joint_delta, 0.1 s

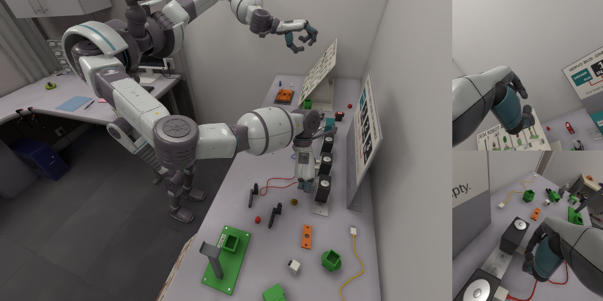R joints 100 28 -91 77 55 -96 142, 842 -173 794, 11 16 -98, 4 -99 -16, 0, tips 24 47 133, 28 69 135, 9 54 86. L joints 161 70 -142 128 16 -55 97, 741 357 1120, 57 8 -82, -81 -11 -58, 8, tips 24 -38 133, 26 -78 135, 8 -54 93. Torso joints 445. Base. Camera 813 -751 1483, -34 66 -67, 92 37 -11

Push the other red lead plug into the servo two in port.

R501500500499500500498505t500494500i498509501m499500507 L500500500500500500500499t500500500i500500500m500499499 B500500500
